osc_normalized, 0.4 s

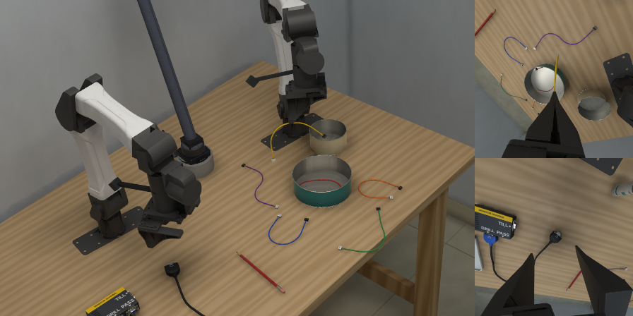R 270 -277 125, 1 1 -100, -56 83 0, 75. L 210 174 181, 21 -13 -97, -74 62 -25, 0. Camera 1496 -824 1336, -67 43 -61, 60 80 -10

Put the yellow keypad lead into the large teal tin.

[0.000, 0.000, 0.000, 0.000, 0.000, 0.000, -1.00, 0.403, 0.106, 0.039, 0.040, 0.039, 0.145, 1.00]
